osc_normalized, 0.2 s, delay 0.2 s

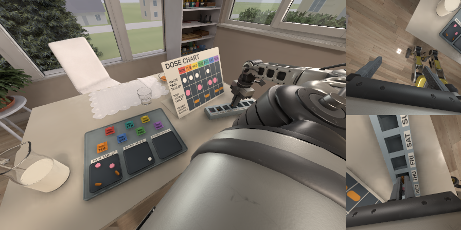R 170 -671 805, 0 -1 -100, -83 56 0, 8. L 222 337 1108, 0 0 -100, 0 -100 0, 110. Base. Head -48 46. Camera 94 -60 1232, 47 -52 -72, -74 -67 0

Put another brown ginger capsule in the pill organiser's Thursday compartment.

[0.005, 0.003, -0.038, 0.000, 0.000, 0.000, 0.90, 0.000, 0.000, 0.000, 0.000, 0.000, 0.000, -1.00, 0.000, 0.000, 0.000, 0.000, 0.000]
